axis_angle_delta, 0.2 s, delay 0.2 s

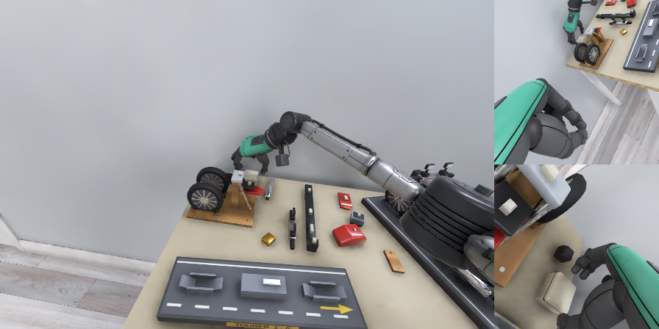R 752 -199 49, 31 -15 -94, 43 90 0, 58, tips 15 11 124, 23 84 125, 6 83 125, -10 40 66, -22 39 59. L 469 300 293, -1 0 -100, -57 82 0, 0, tips 15 -39 123, 18 -50 125, 6 -44 68, -10 -41 61, -22 -41 55. Base. Camera 217 -23 425, 81 -24 -54, -24 -97 7

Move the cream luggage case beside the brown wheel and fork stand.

right position: -0.1 0.1 -2.6; rotation: 0.25 0.97 -0.03 0.4; gripper: 5.8; thumb: 0.0 0.0 0.0; index: 0.0 0.0 0.0; middle: 0.0 0.0 0.0; ring: 0.0 0.0 0.0; little: 0.0 0.0 -0.1
left position: 0.0 0.0 0.0; thumb: 0.0 -0.2 -0.1; index: 0.0 0.3 -0.1; middle: 0.0 0.0 0.0; ring: 0.0 0.0 0.0; little: 0.0 0.0 0.0
base: 0.0 0.0 0.0
